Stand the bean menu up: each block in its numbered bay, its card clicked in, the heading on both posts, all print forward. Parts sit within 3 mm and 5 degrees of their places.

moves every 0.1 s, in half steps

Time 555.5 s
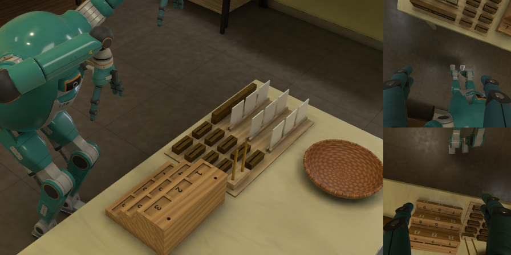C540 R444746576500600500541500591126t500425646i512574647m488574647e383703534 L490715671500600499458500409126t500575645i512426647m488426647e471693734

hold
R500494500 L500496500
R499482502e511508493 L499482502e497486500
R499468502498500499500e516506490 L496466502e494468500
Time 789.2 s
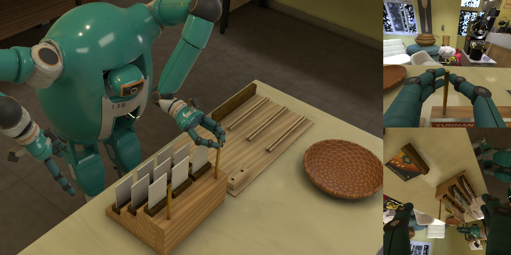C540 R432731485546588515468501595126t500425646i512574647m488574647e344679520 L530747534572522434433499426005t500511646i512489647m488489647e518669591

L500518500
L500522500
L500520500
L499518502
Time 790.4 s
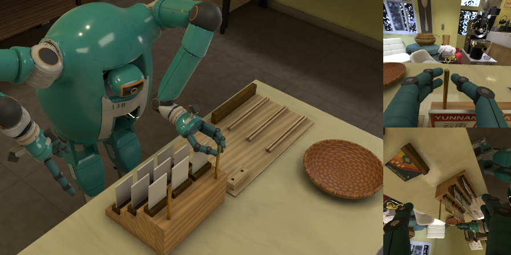C540 R432731485546588515468501595126t500425646i512574647m488574647e344679520 L530754534572522434433499426016t500517646i512484647m488484647e518674588

hold
hold
L500496500
L500490500
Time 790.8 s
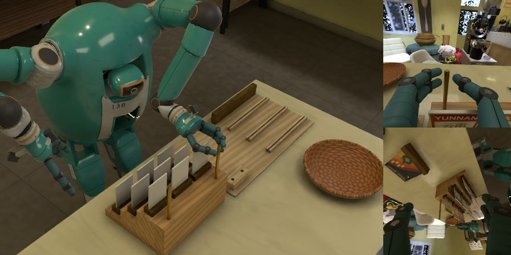C540 R432731485546588515468501595126t500425646i512574647m488574647e344679520 L530753534572522434433499426019t500519645i512482646m488483647e518674588

L500480500
L500470500e497474513
L500460500e493462518
L500456503499498502500t500504500i500496500m500495500
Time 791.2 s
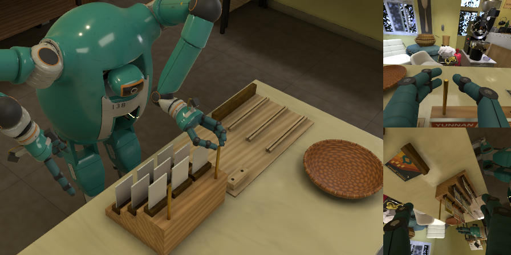C540 R432731485546588515468501595126t500425646i512574647m488574647e344679520 L530746534572522434433499426020t500519645i512482646m488483647e518669591

L504464514499492507500t500506500i500494500m500493500
L505480528500488513500
L506494542499482520500
L508504552499476526500
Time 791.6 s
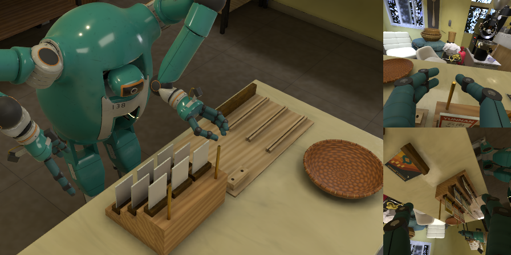C540 R432731485546588515468501595126t500425646i512574647m488574647e344679520 L531743541576530442442491419031t500525645i512476646m488476647e521663596

L514510554499474528500
L515514553497474529500e534494531
L518518552497474529500e534498531
L520520551499474528500e538502535
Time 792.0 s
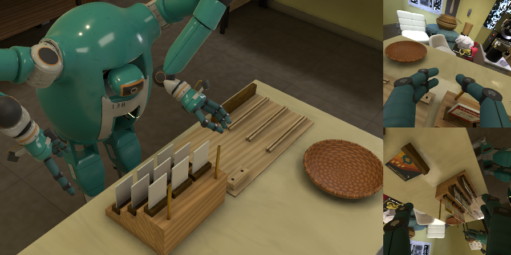C540 R432731485546588515468501595126t500425646i512574647m488574647e344679520 L535746553578545456461479410032t500525645i512476647m488476647e528662603

L521526552499474528500e544506538
L524520549498474527500e542502544
L525530551499474528500e543506545
L527528552499474528500
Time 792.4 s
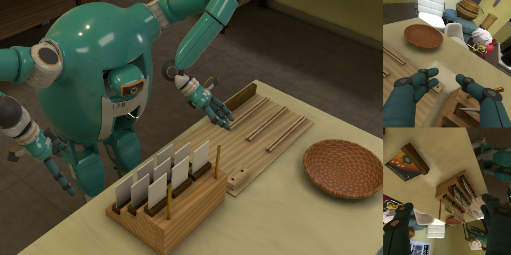C540 R432731485546588515468501595126t500425646i512574647m488574647e344679520 L540752564573561470484472405032t500525645i512476647m488476647e537663612

L530530554499474528500
L533532557498476530500
L533534560497476529500
L535536564498474527500e541516575
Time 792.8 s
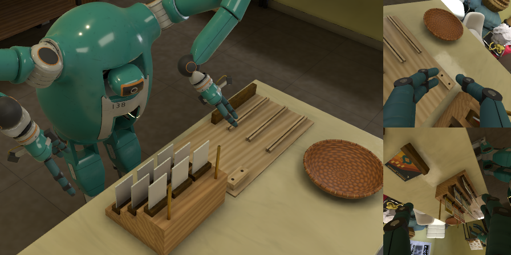C540 R432731485546588515468501595126t500425646i512574647m488574647e344679520 L546760577563575482508470405032t500525645i512476647m488476647e548666627

L536536565499474528500e536518581
L538536567499474528500e534520590
L538536575499474528500e529522601
L537538579498474527500e529534614
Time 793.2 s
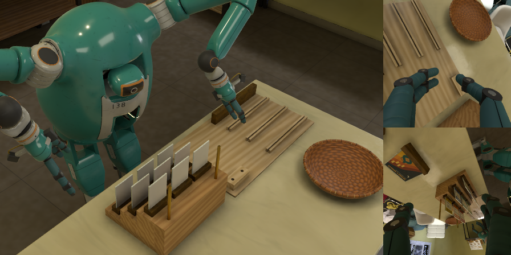C540 R432731485546588515468501595126t500425646i512574647m488574647e344679520 L553766590551586491529473408032t500525645i512476647m488476647e555670646

L534542587497474529500e523548627
L531542593498476527500e510552630
L530536597498478527500e493546631
L524540602499478526500e481542623
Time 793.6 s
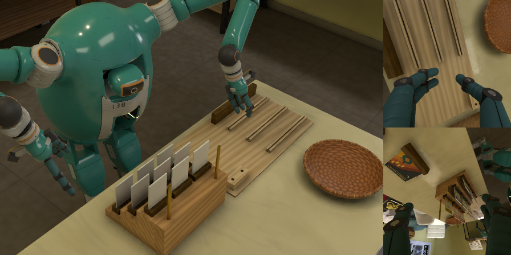C540 R432731485546588515468500595126t500425646i512574647m488574647e344679520 L560777613530595497553481417032t500525645i512476647m488476647e557681673

L515536605499478523500e468540620
L510532606497480521500
L503534608499482520500
L498532607500484518500
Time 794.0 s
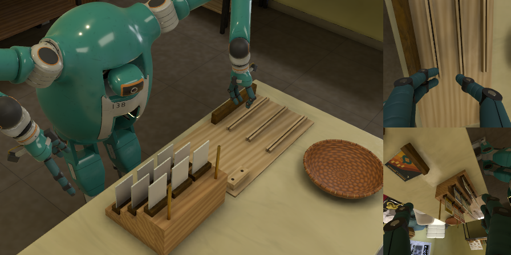C540 R432731485546588515468501595126t500425646i512574647m488574647e344679520 L562784636515599499566489426032t500525645i512476647m488476647e548688698

L496532607500484518500
L494532605498484517500
L491532597498486514500
L491532584501488511500e459494533
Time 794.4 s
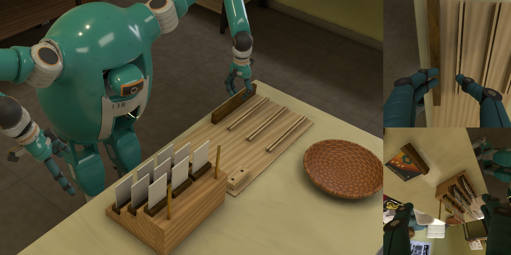C540 R432731485546588515468501595126t500425646i512574647m488574647e344679520 L560791657504600499575496434032t500525645i512476647m488476647e535690713

L493530560501492508500
L496526536500496506500
L498514514
hold
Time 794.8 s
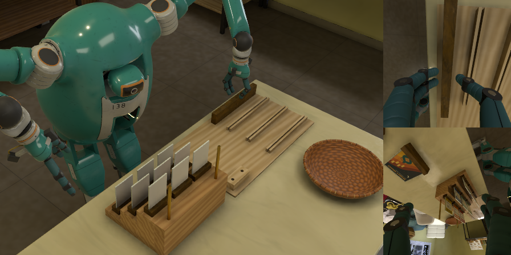C540 R432731485546588515468501595126t500425646i512574647m488574647e344679520 L559796664500600499577499436032t500525645i512476647m488476647e532689715

hold
L500500500
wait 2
L502518501
L502536501
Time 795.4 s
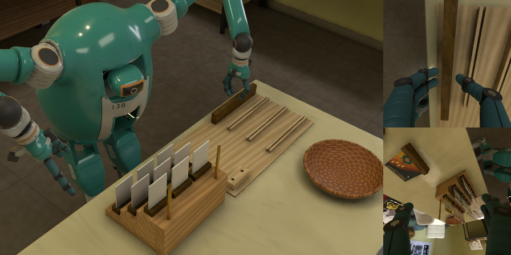C540 R432731485546588515468501595126t500425646i512574647m488574647e344679520 L559798664500600499577499436032t500525645i512476647m488476647e533689714

L500544500e537500469
L500540500t500496500i500504500m500505500
L500530500i500505500
L500518500t500496500m500505500
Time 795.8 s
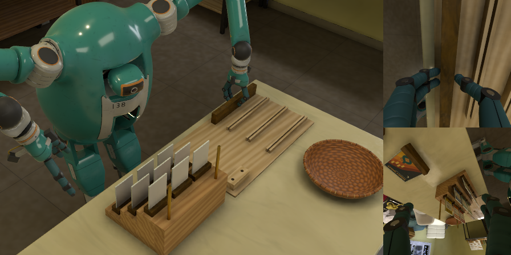C540 R432731485546588515468501595126t500425646i512574647m488574647e344679520 L559806664500600500577500436025t500522645i512479647m488480647e540689709

L500506500501500498500t500496500i500505500m500506500
L500502500t500496500i500505500m500506500
Lt500496500i500505500m500506500
Lt500499500i500501500m500502499
L501498498t500491497i500507498m500508497
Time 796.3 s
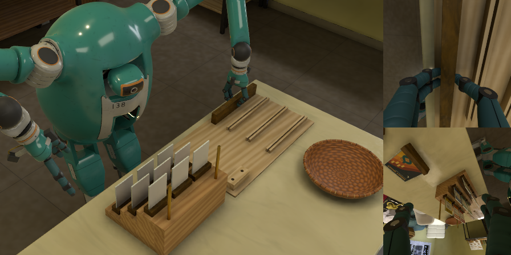C540 R432731485546588515468501595126t500425646i512574647m488574647e344679520 L559806664501600500577500436019t500519646i512483647m488483648e540690708

L501492498t500482492i500514494m500515493
L498484496t500475487i500519491m500520491
L494470479t500476488
L490458457t500476488i500519492m500520492
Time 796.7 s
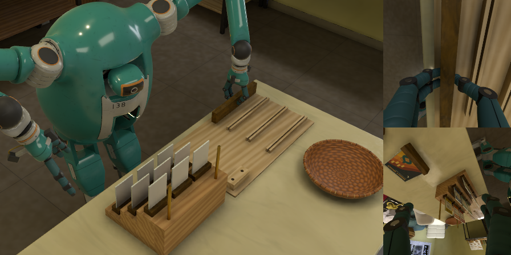C540 R432731485546588515468501595126t500425646i512574647m488574647e344679520 L559803663501600500577499436016t500517645i512484646m488484646e539689709

L483448430
L478444415
L476442408
L476442408
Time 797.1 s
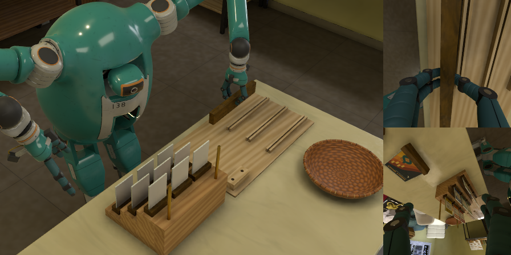C540 R432731485546588515468501595126t500425646i512574647m488574647e344679520 L554791646501600500577499436016t500517645i512484646m488484646e543689705

L474444407
L474446407
L473446406
L473446406
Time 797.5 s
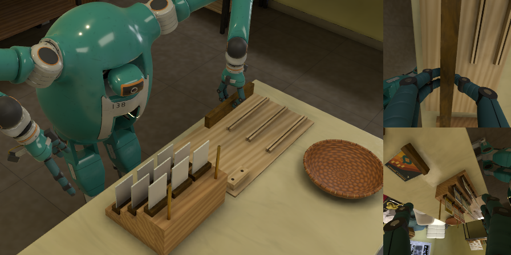C540 R432731485546588515468501595126t500425646i512574647m488574647e344679520 L549779626501600500577499436016t500517645i512484646m488484647e551688693

L471446407
L471448407
L470448406e526478409
L470448406e518472408
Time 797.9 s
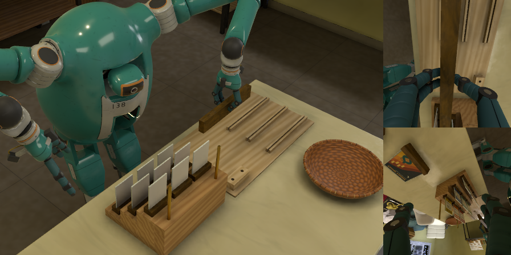C540 R432731485546588515468501595126t500425646i512574647m488574647e344679520 L543768606501600500577500436016t500517645i512484646m488484647e558686675

L469448407
L467450406497500500500
L467452406
L467452406
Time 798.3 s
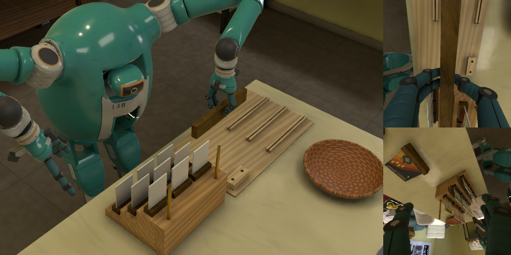C540 R432731485546588515468501595126t500425646i512574647m488574647e344679520 L536757586501600499577499436016t500517645i512484646m488484647e560681654

L468454405
L467456403e478478405
L468460402e471480404
L468462402498500499500
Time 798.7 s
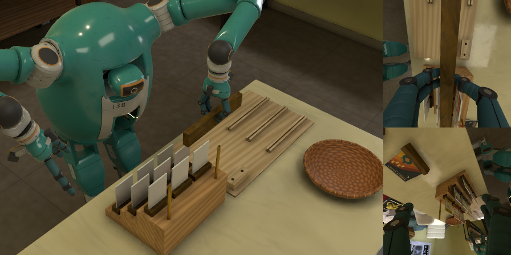C540 R432731485546588515468501595126t500425646i512574647m488574647e344679520 L529748565501600500577499436016t500517645i512484646m488484647e556677634

L468468399
L469470397
L471474396
L471476396
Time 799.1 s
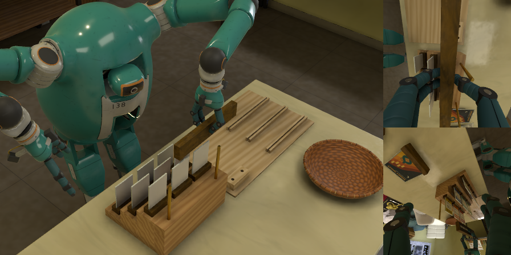C540 R432731485546588515468501595126t500425646i512574647m488574647e344679520 L522742543501600500577499436016t500517645i512484646m488484647e547676614

L473478396
L473478396497500497500
L477484401
L480492412
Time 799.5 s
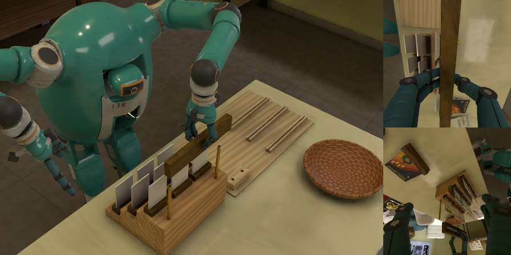C540 R432731485546588515468501595126t500425646i512574647m488574647e344679520 L516737521501600499577498436016t500517645i512484646m488484647e532680595

L488504440
L495514466
L502512486
L502504494
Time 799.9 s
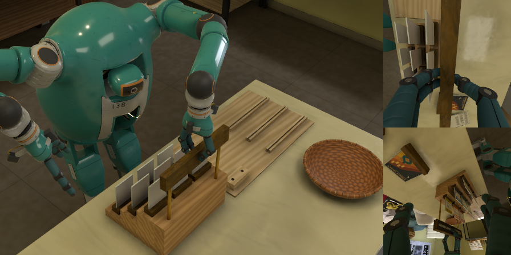C540 R432731485546588515468501595126t500425646i512574647m488574647e344679520 L514739512502600499577498436016t500517645i512484646m488484647e523684587

hold
hold
L500500500
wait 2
L499502502503500505500
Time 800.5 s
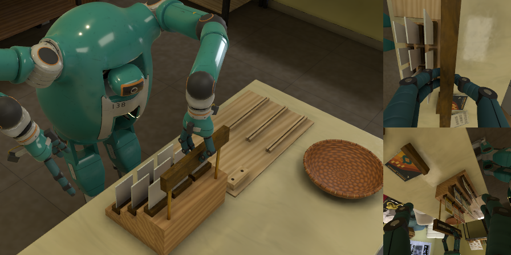C540 R432731485546588515468501595126t500425646i512574647m488574647e344679520 L515740512502600498577498436016t500517645i512484646m488484647e523684587

L497504503505502510500
L499506502505502507500
L500506500
L500506500
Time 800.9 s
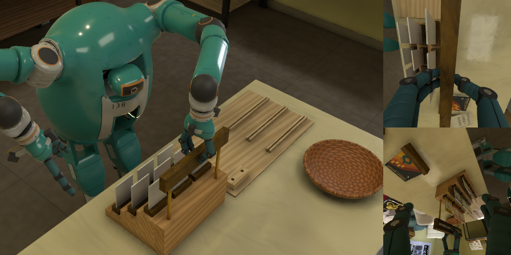C540 R432731485546588515468501595126t500425646i512574647m488574647e344679520 L514741512497600501576503435016t500517645i512484646m488484647e522686586

L500508500
L500508500
L500510500
hold
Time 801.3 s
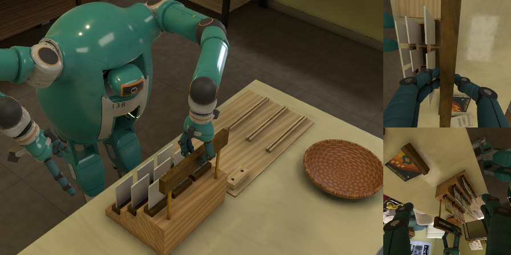C540 R432731485546588515468501595126t500425646i512574647m488574647e344679520 L514743512498600501576503435016t500517645i512484646m488484647e523687586

hold
hold
L499504502
L499510502
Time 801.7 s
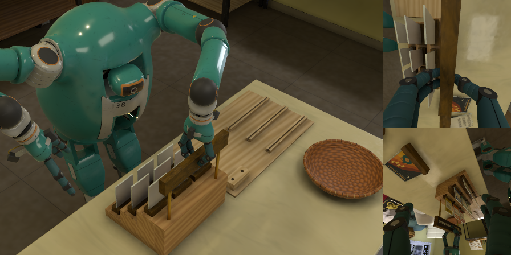C540 R432731485546588515468501595126t500425646i512574647m488574647e344679520 L514744512498600501576503435016t500517645i512484646m488484647e523687586

L499510502
L500508500t500482492i500515494m500516494
L500504500t500494498i500505498m500505498
L500504500t500501500i500499500m500499500
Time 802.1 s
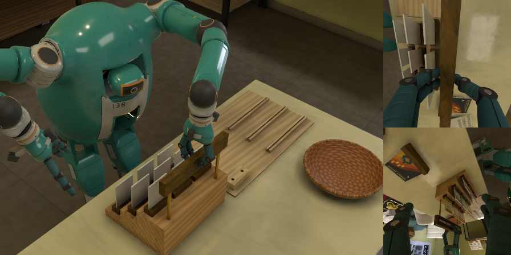C540 R432731485546588515468501595126t500425646i512574647m488574647e344679520 L514745512498600501576503435017t500518645i512483646m488484647e523688586

Lt500502500i500498500m500498500
Lt500503500i500497500m500497500
Lt500504500i500496500m500496500
Lt500509500i500491500m500491500
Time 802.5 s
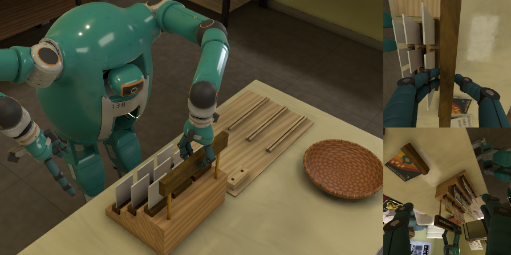C540 R432731485546588515468501595126t500425646i512574647m488574647e344679520 L514746512498600501576503435025t500522645i512480646m488480647e523688586

Lt500507500
hold
hold
Lt500501501
L500496500
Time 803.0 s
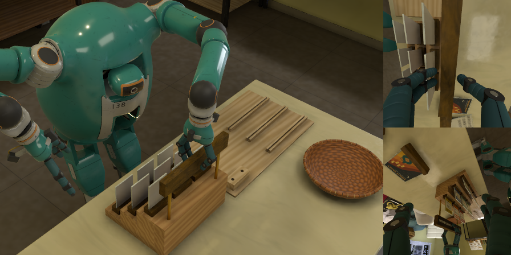C540 R432731485546588515468501595126t500425646i512574647m488574647e344679520 L514746512498600501576503435038t500528645i512473646m488473647e523688586

L500488500
L500480500
L500466500
L500452503t500502500i500498500m500498500
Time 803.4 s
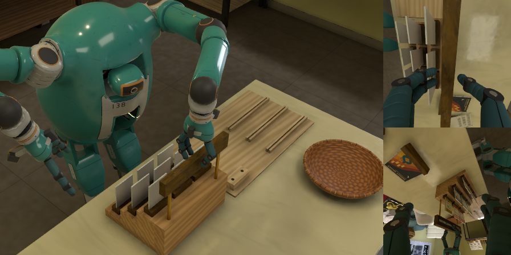C540 R432731485546588515468501595126t500425646i512574647m488574647e344679520 L514741512497600501576503435038t500528646i512473646m488473647e523686586

L498454524499500502500t500510500i500489500m500489500
L496472557497500503500t500519500i500481500m500481500
L494482587495500503500t500521500i500479500m500479500
L491480603495500503500e579456592
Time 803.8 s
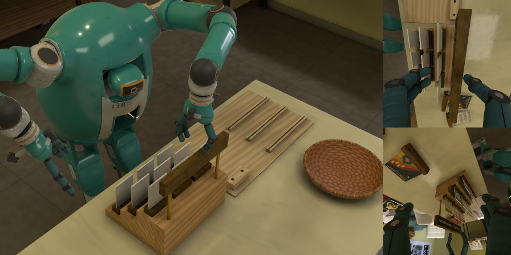C540 R432731485546588515468501595126t500425646i512574647m488574647e344679520 L513734523496600499576502435069t500544646i512458647m488458647e533679596

L489478609495500503500e567456594
L489480609496498505500
L489478609496498505500
L490478607496500505500
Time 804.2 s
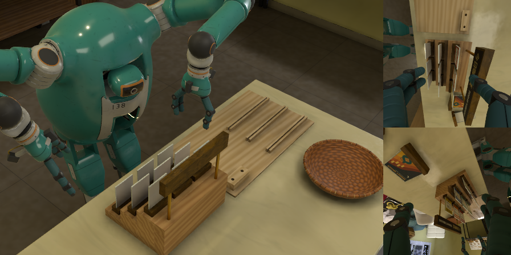C540 R432731485546588515468501595126t500425646i512574647m488574647e344679520 L511730546494600494577501436084t500551646i512450646m488450647e546671617

L491480608496500505500
L490480607496500505500
L489480602496500505500
L491482590497500503500
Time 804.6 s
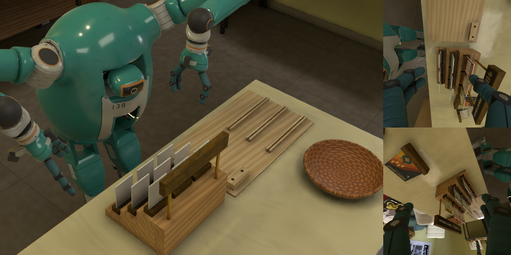C540 R432731485546588515468501595126t500425646i512574647m488574647e344679520 L509725568492599490577500436084t500551646i512450646m488450647e552668638

L493486570497500503500
L495490549
L498494524
L499498507
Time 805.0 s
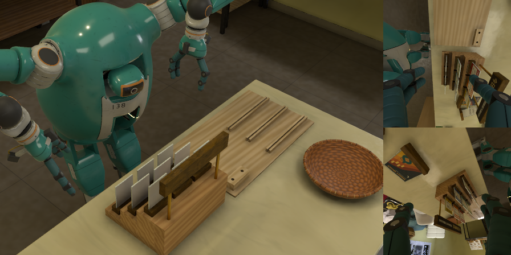C540 R432731485546588515468501595126t500425646i512574647m488574647e344679520 L507723580491599488577499436084t500551646i512450646m488450647e554668649

L500500500
L500500500500500500500
hold
hold
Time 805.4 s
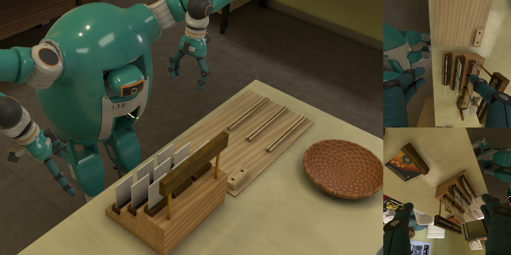C540 R432731485546588515468501595126t500425646i512574647m488574647e344679520 L507723580491599488577500436084t500551646i512450646m488450647e554668649

hold
hold
hold
hold
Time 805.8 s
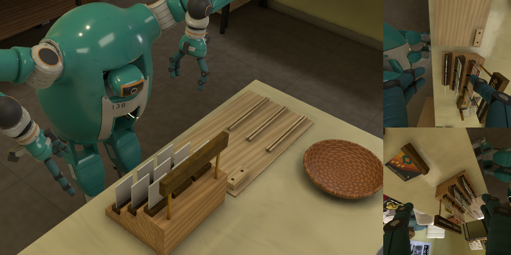C540 R432731485546588515468501595126t500425646i512574647m488574647e344679520 L507723580491599488577500436084t500551646i512450646m488450647e554668649

done
